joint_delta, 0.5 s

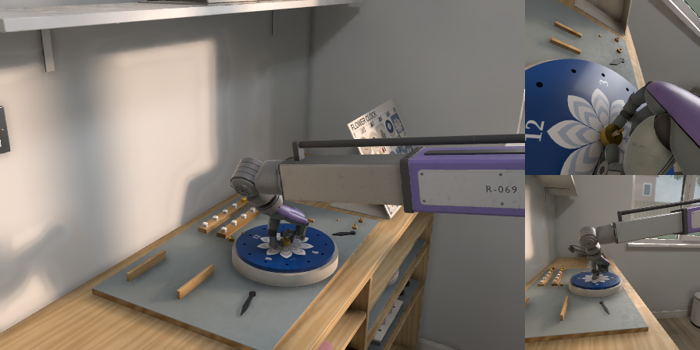R joints 0 79 230 -33 -96 117, 714 -104 54, 0 0 -100, -43 -90 0, 2, tips 14 31 104, 18 63 104, 7 32 77, -8 29 70, -16 30 60. Torso joints 692. Base. Camera 139 887 650, 51 -79 -34, -84 -55 1

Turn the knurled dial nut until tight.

R517505544580382693498t508517491i503484490m500499493r500500495l500501497 B500500500
